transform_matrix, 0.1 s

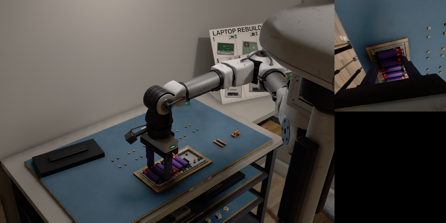R 556 203 43, 0 1 -100, 98 18 0, 64. Camera -206 634 732, 75 -45 -50, -51 -86 1
matrix: -0.179 0.984 -0.002 0.556 0.984 0.179 0.006 0.203 0.006 -0.001 -1.000 0.043; gripper: 0.064

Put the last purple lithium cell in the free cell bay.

matrix: -0.179 0.984 -0.003 0.556 0.984 0.179 0.006 0.203 0.006 -0.002 -1.000 0.032; gripper: 0.055
